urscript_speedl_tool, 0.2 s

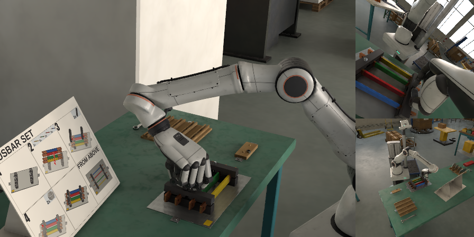R 69 854 1408, 6 100 -3, 87 -6 -49, 0, tips 22 51 155, 26 79 157, 10 64 89, -14 61 80, -31 59 72. Base. Camera 1772, 2 41 91, 100 -4 0

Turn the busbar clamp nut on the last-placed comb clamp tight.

speedl(in_tool([0.003, 0.001, -0.005, 0.00, 0.03, -0.37]), a=5)
rq_move(255)
set_thumb([-0.010, -0.023, 0.008])
set_index([-0.003, 0.023, 0.008])
set_middle([0.000, 0.000, 0.000])
set_ring([0.002, -0.005, 0.000])
set_little([0.000, 0.000, 0.000])
set_base([0.000, 0.000, 0.00])
